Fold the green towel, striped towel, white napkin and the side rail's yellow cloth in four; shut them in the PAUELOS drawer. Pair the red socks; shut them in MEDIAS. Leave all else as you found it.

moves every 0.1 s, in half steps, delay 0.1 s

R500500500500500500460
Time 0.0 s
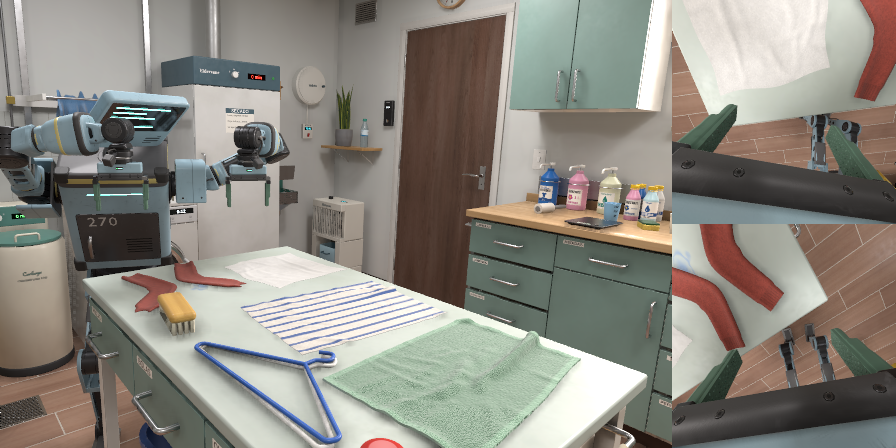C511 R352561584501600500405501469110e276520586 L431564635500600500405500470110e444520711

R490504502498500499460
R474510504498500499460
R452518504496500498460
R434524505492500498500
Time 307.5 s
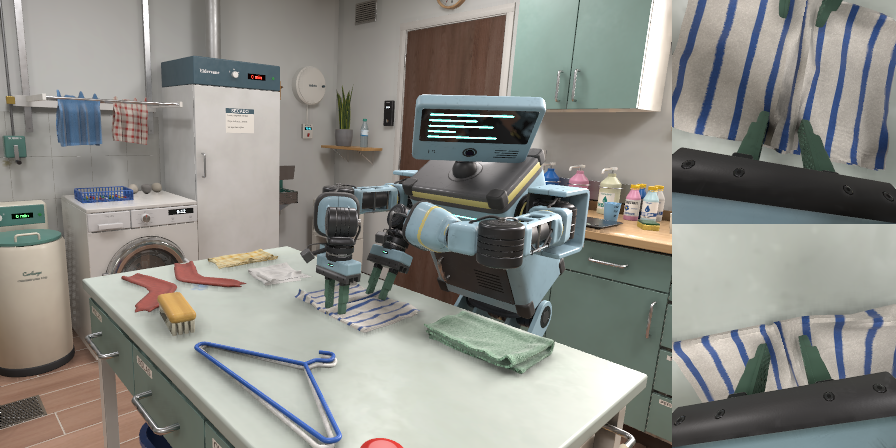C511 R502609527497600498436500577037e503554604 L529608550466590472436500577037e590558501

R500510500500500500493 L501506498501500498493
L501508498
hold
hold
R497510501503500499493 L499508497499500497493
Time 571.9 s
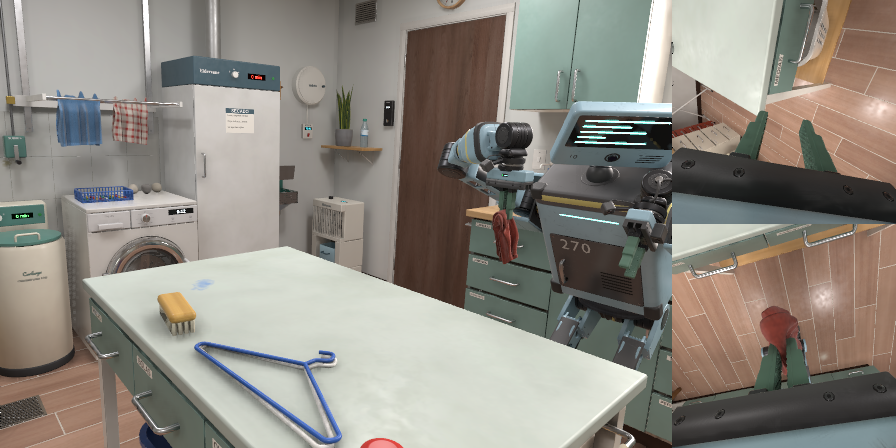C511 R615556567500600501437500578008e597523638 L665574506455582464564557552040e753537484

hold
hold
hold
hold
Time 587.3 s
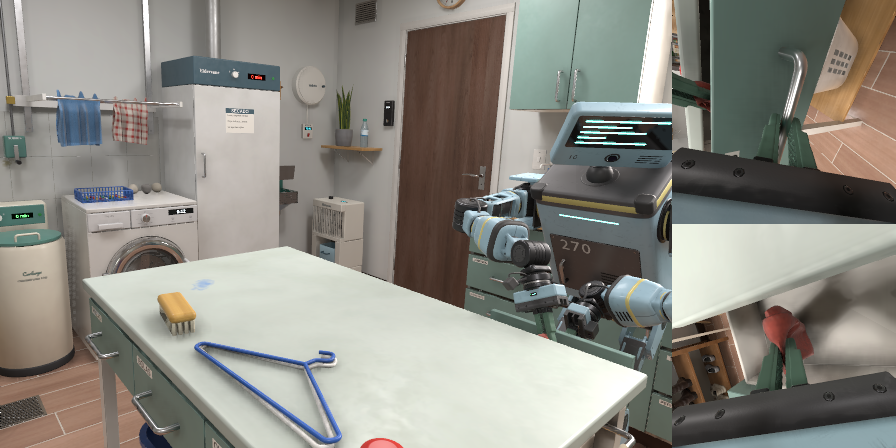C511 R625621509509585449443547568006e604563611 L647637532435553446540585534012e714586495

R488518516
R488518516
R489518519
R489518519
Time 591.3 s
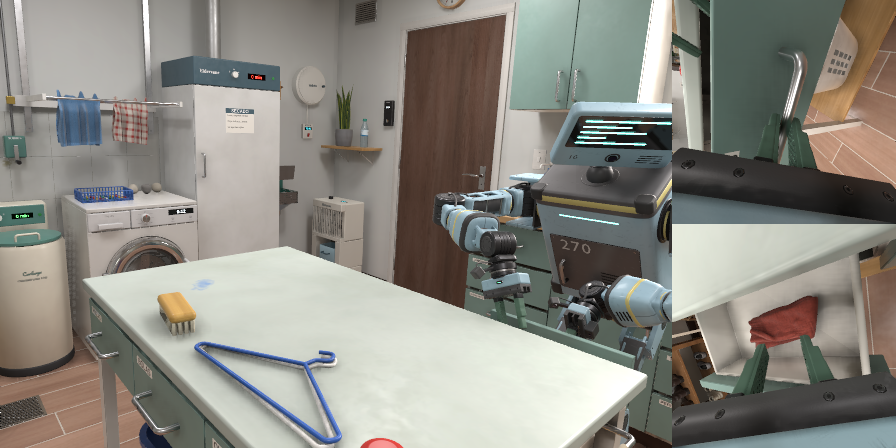C511 R612617529511588454443543570040e593560629 L647637532434553446540585534012e714586495

R491454511514496498520
R491454511513496500500
R489454510513496500500
R489454510516496499500
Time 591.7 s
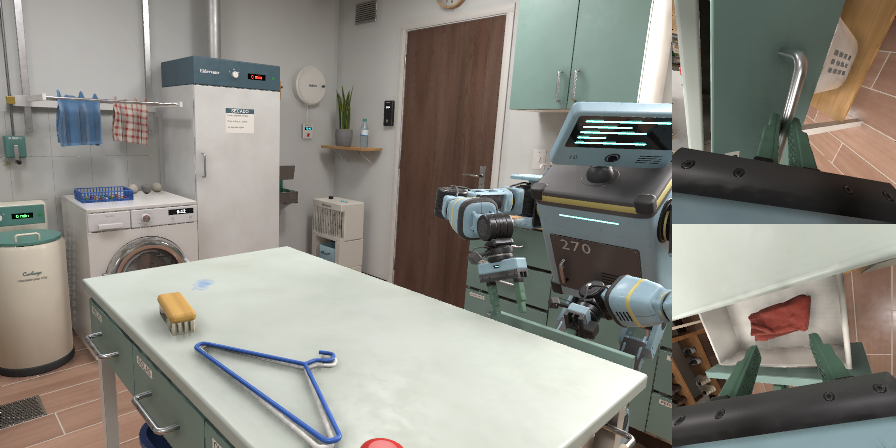C511 R609607531514592464441536572060e594554627 L647637532434553446540585534012e714586495

R491452511516496499500e512468479
R492454512514496498500e512466479
R491456511514496498500
R491464509512496499500
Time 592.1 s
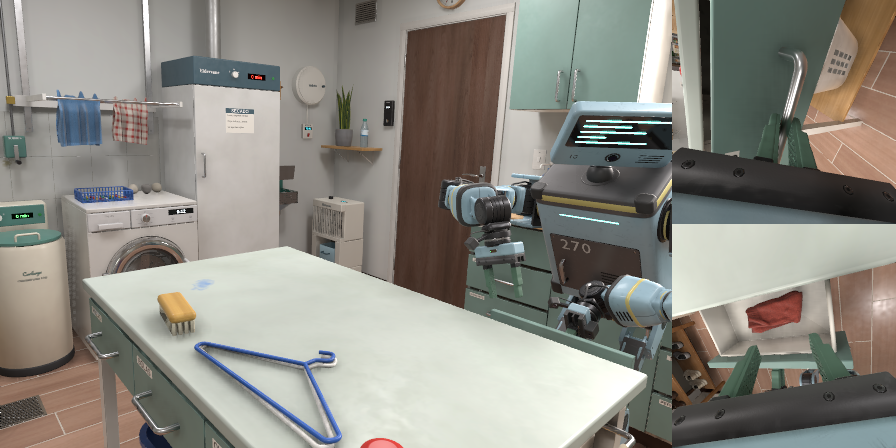C511 R607598533516595474440530574060e596549624 L647637532434553446540585534012e714586495

R495472506509498500500
R498484504
hold
R501498503500500500500
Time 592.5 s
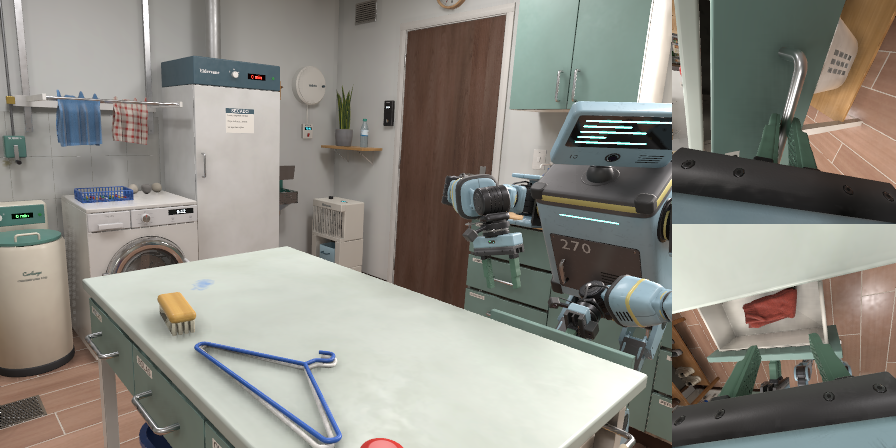C511 R606594534517596480439526574060e598545621 L647637532434553446540585534012e714586495

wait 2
R503498503 L508494506
R504496506502500501503 L504494502
R503492512 L497494497
R501490516501500503504 L489494491
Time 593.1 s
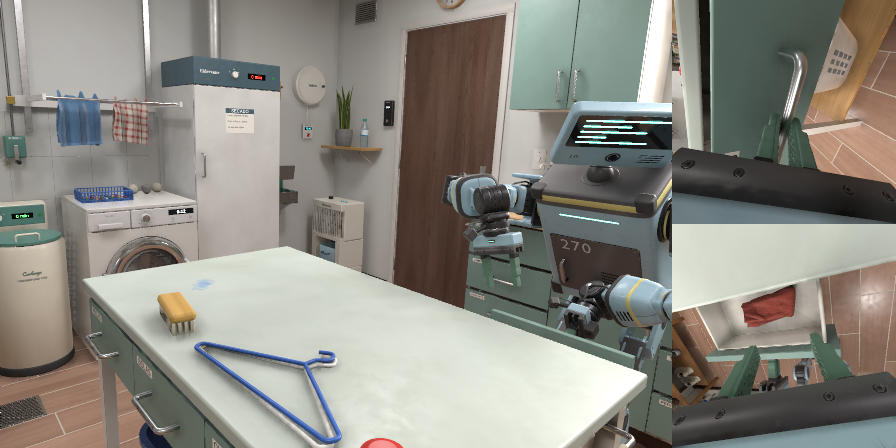C511 R606593534517597481439526575063e598545621 L647637532435553446540585534012e714586495

R502488521503500503500 L478494481
R502486525503500503504 L467494472
R500484529505500503500 L460494466497500501500
R498482532505500503506 L460494466
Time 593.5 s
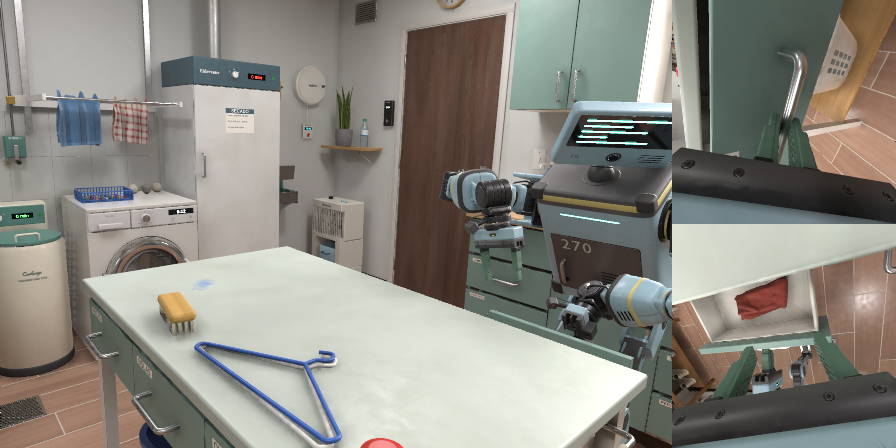C511 R607590540514597483438522575071e596542626 L643637529435554447541584535012e715584494

R500480538505500504500 L462494467
R500478542506500505506 L461494469
R500476542507500503500 L461494469
R502474543507500503506 L460494468
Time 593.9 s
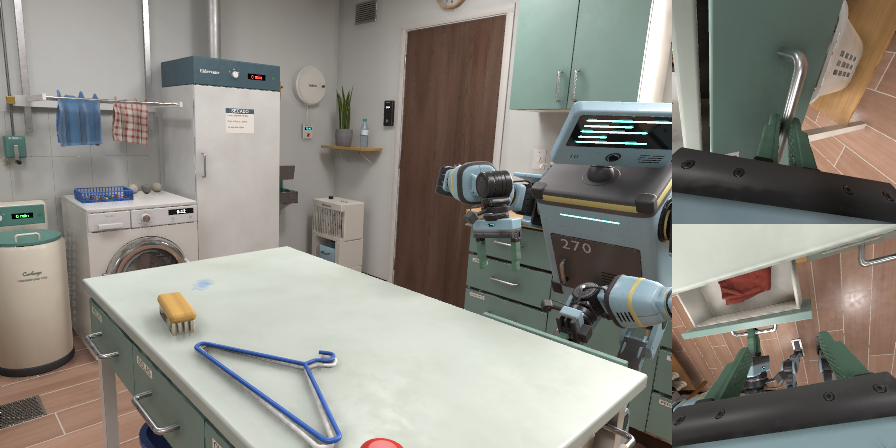C511 R607585548511598486437518576083e595539630 L638637525435554447541584535012e715583494

R501474547506500505500 L460494468
R501474547506500505505 L461494469
R499474546506500505500 L461494469
R500474544508500506506 L460494468
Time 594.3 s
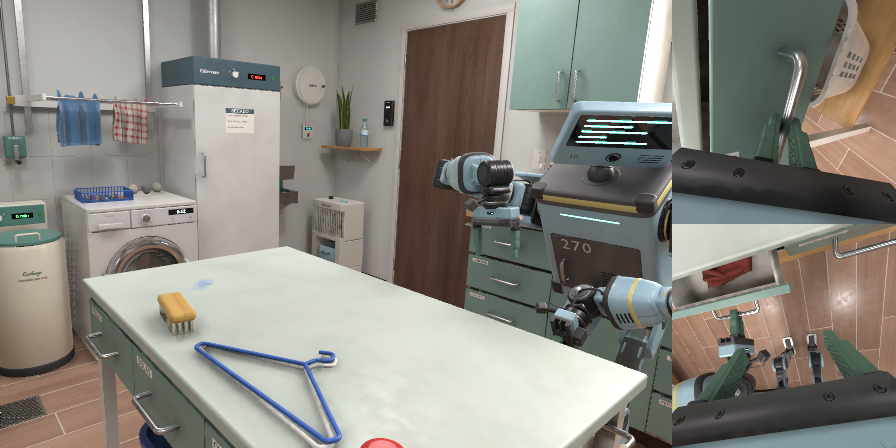C511 R608579558507599491437512577094e593535637 L632637520435554447542584535012e714582494

R500476542507500503500 L460494468
R500478542507500503504 L461494469
R499478539506500505500 L461494469
R501480536505498504504 L461494471
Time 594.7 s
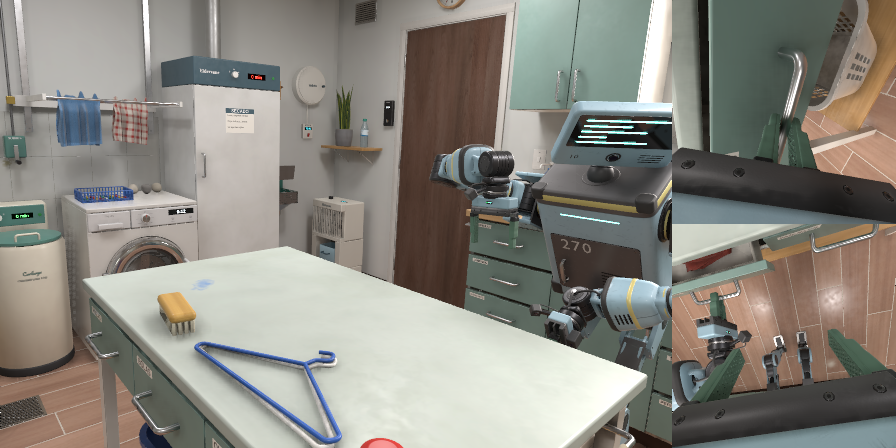C511 R608573568503600496437505577104e592531644 L625637514435554447541584535012e713581494

R501482531505500503500 L464494473
R499486526505500503500 L469494477
R499488522 L472494479
R499490517504500502503 L475494482
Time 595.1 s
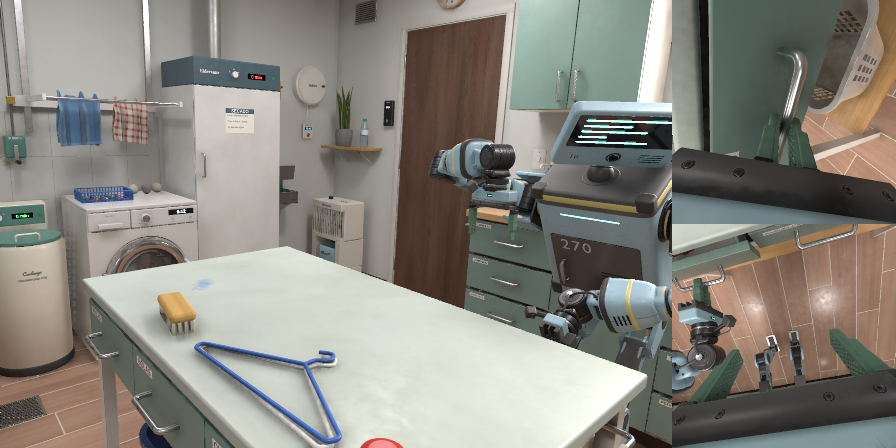C511 R609570574501600499436501577108e592529647 L622637511435554447541584535012e712580494

R499494511 L479494484
R499496506 L482494487
hold
L486494491
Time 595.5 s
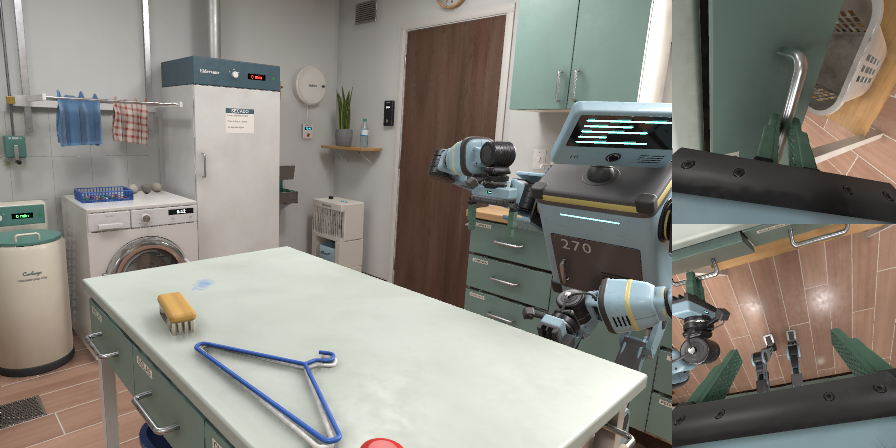C511 R609569576500600500436500577110e592528649 L620637510435554447541584535012e712580494

L486494491
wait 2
L484494491
L484494488
L482494487
L482494487
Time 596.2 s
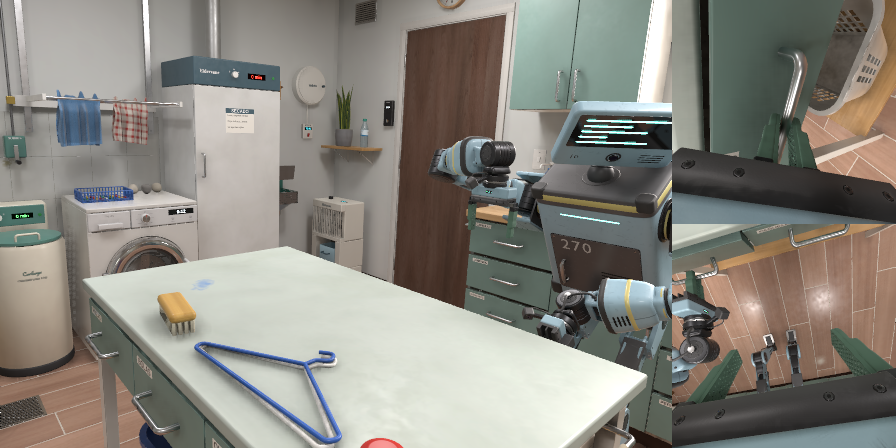C511 R609569576500600500436500577110e592528649 L619637509435554447541584535012e712580495

L482494487
L484494488
L485494489
L485494489
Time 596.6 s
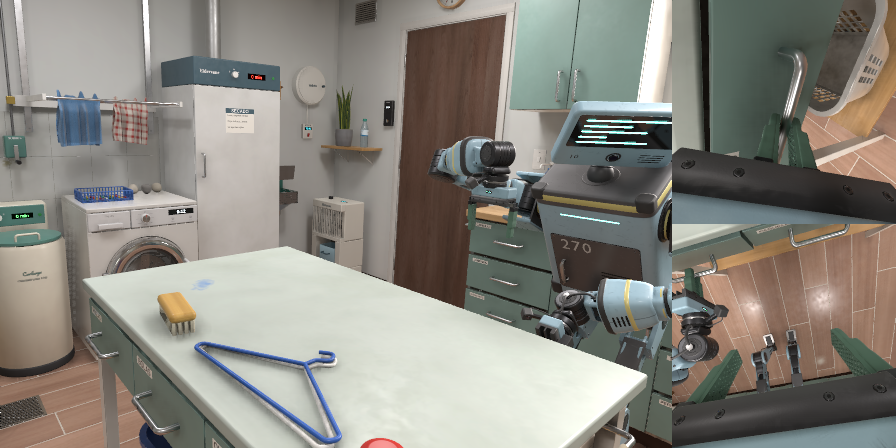C511 R609569576500600500436500577110e592528649 L618637508435554447541584535012e711580495

L484494488
L484494488
L484494488
L484494488
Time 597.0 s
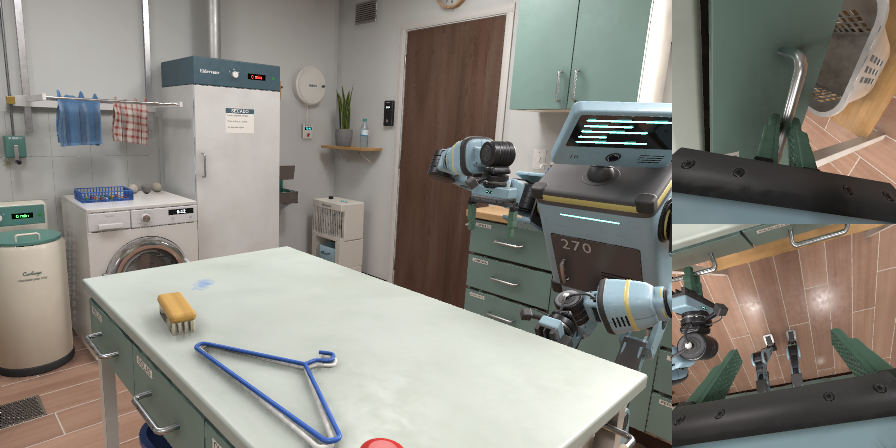C511 R609569576500600500436500577110e592528649 L618637508435554447541584535012e711580495

L484494488
L484494488
L482494487
L480494486
L479494484
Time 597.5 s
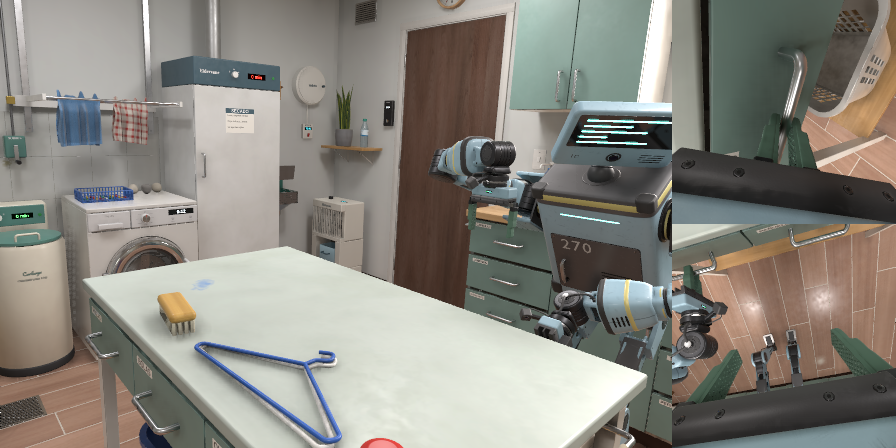C511 R609568576500600500436500577110e592528649 L617637507435554447541584535012e711580495

L498502499500500500500
hold
hold
hold
hold
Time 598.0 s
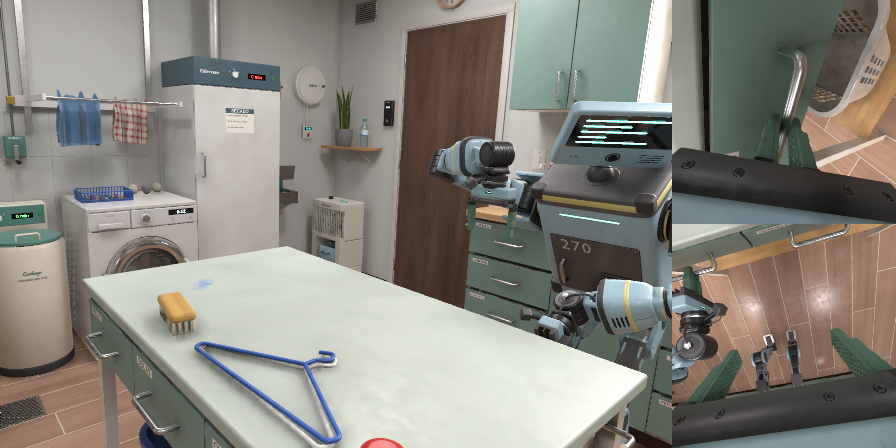C511 R608569576500600500436500577110e592528649 L617637507435554447541584535012e711580495

hold
L500500500
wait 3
L500500500500500500522
hold
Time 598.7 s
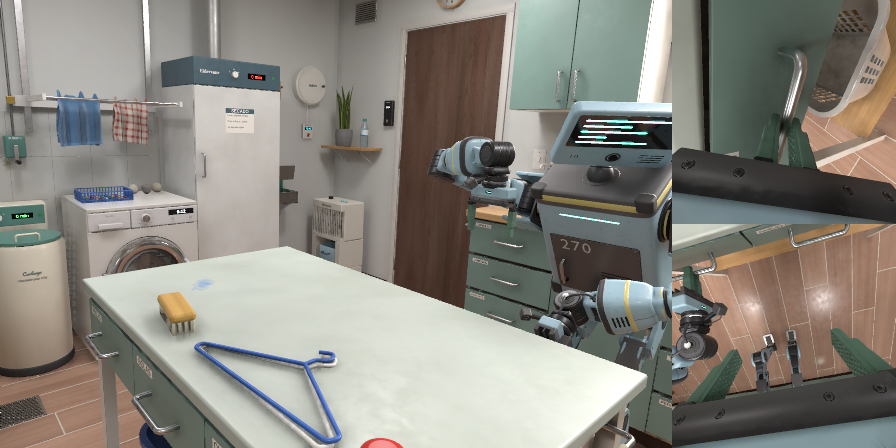C511 R608569576500600500436500577110e592528649 L617637507435554447541584535020e711580495

hold
L500502500
hold
L501500503
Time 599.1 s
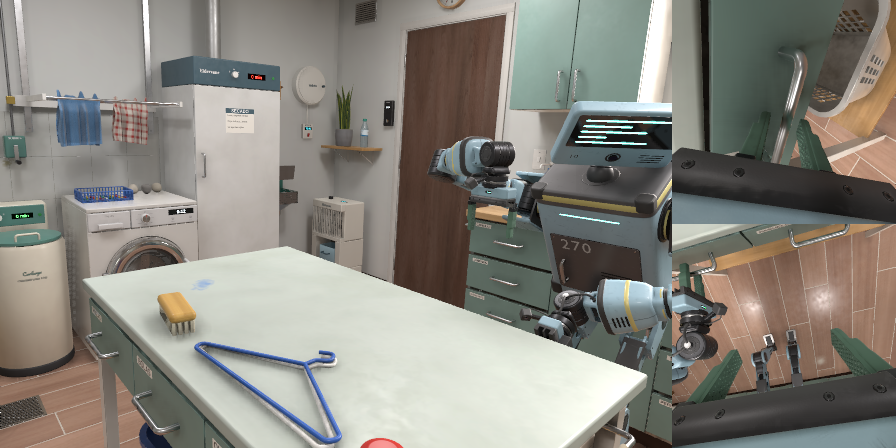C511 R608569576500600500436500577110e592528649 L617638507435554447541584535034e711580495

L505496504
L511490509
L519484515
L528478521
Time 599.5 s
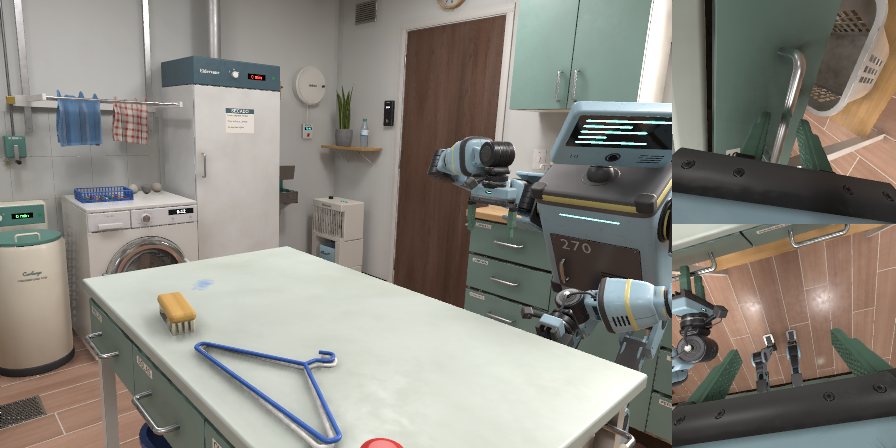C511 R608569576500600500436500577110e592528649 L619636509435554447541584535034e712580494

L535470525501500498536
L545462523505500494500
L549456518508500488500e520464481
L550452512509500486500e520456481
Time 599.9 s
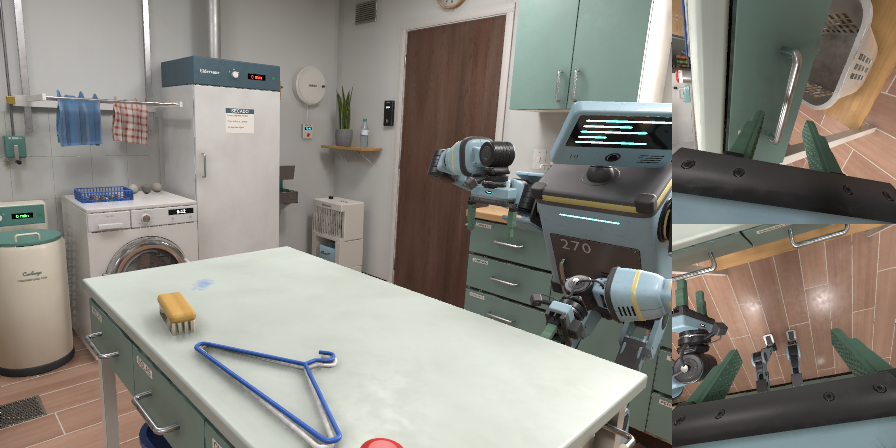C511 R608569576500600500436500577110e592528649 L629628514437559449545581538062e716576491

L548446511511500485500
L544442509511498485500
L541442508510498487540
L540440505511500485500
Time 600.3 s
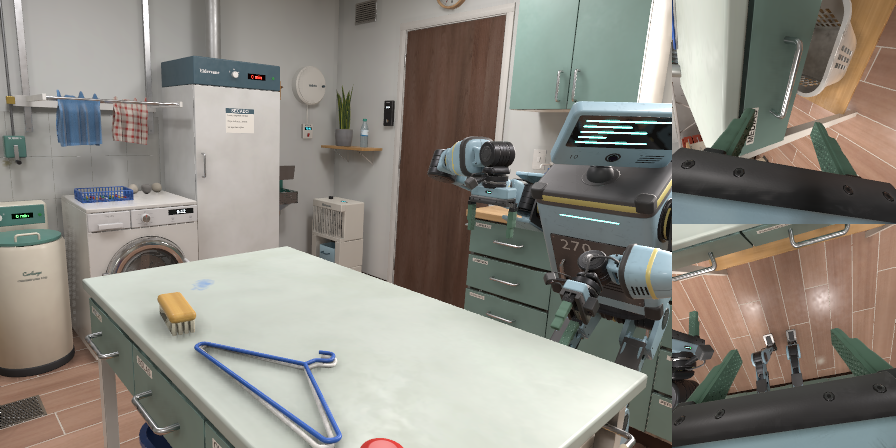C511 R608569576500600500436500577110e592528649 L638615517444568454552573544084e722567487

L538440504513500482500
L538438500515498481500e522446490
L535438496515500481500
L534438494515500481500
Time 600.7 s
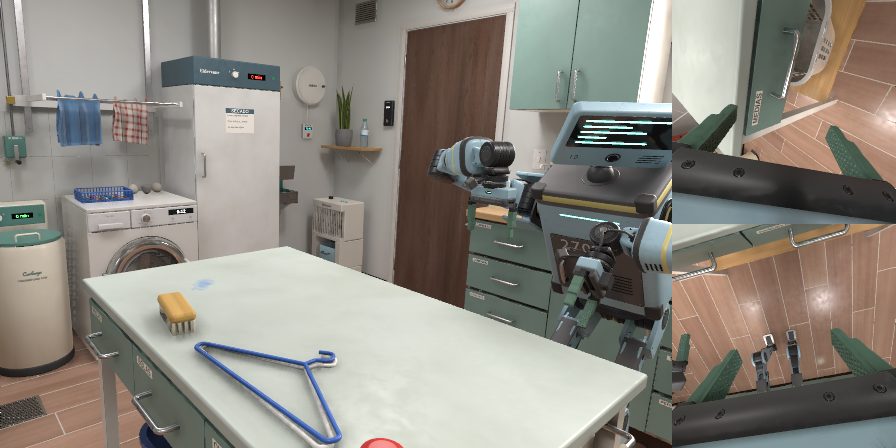C511 R608569576500600500436500577110e592528649 L646602517453580462562560551110e727556485

L533436491515498481500
L532436488515498483500
L530436487512500484500
L528436487512500484500
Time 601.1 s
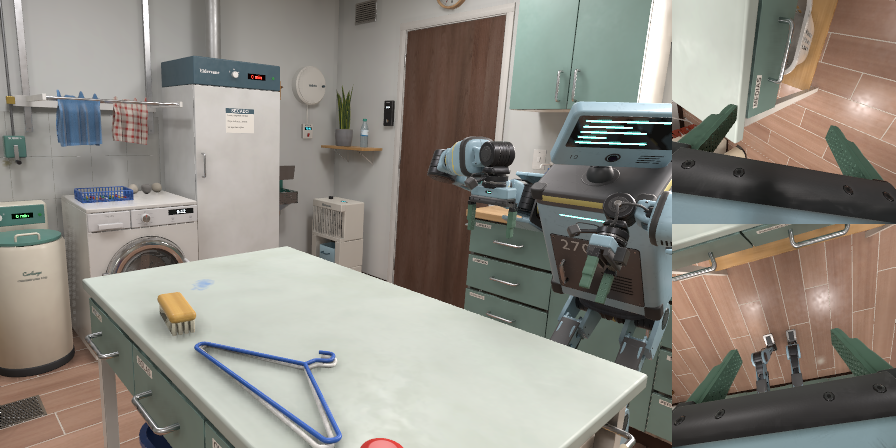C511 R608569576500600500436500577110e592528649 L653588515464589471568546557110e733548484

L526440486514500484500
L517462492509500491500
L505488498
L500500500
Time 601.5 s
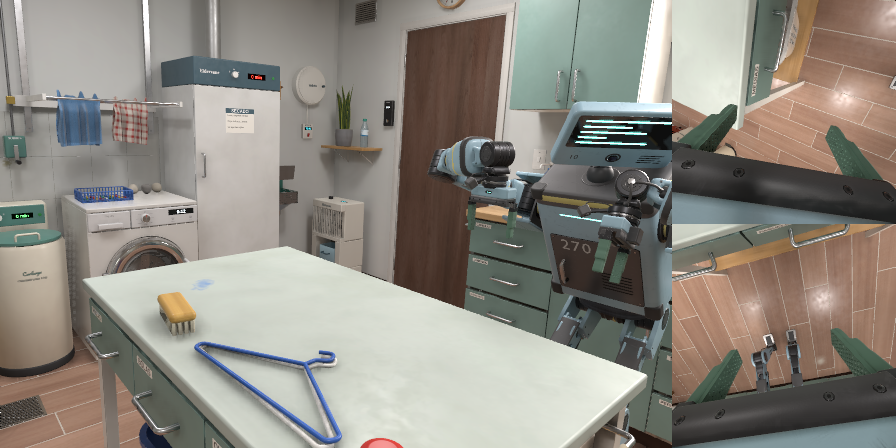C511 R608569576500600500436500577110e592528649 L657579513471593476571538559110e735545484

hold
hold
hold
hold
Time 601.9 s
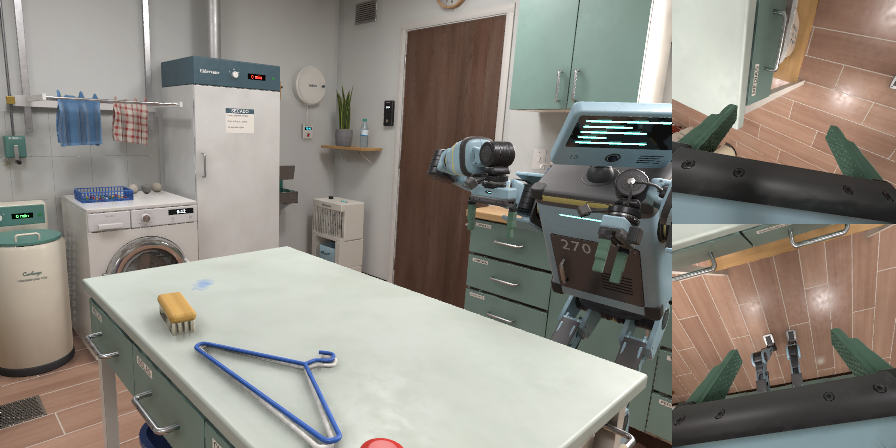C511 R608569576500600500436500577110e592528649 L657579513471593476571538559110e735545484

hold
hold
hold
hold
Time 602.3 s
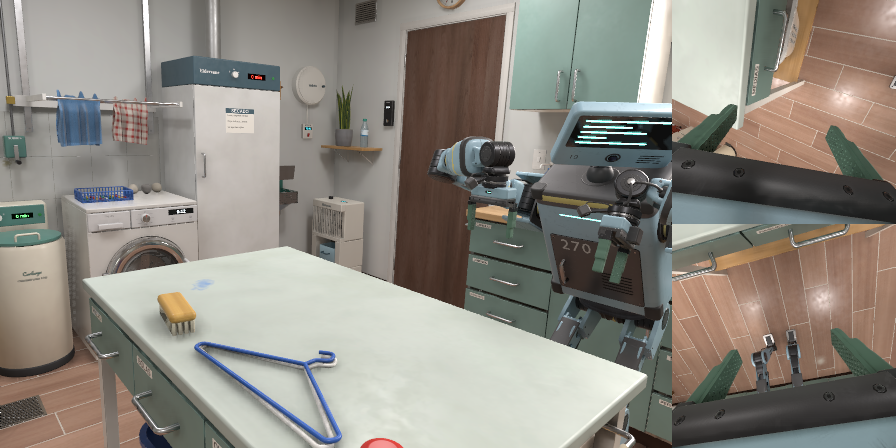C511 R608569576500600500436500577110e592528649 L657579513471593476571538559110e735545484

done
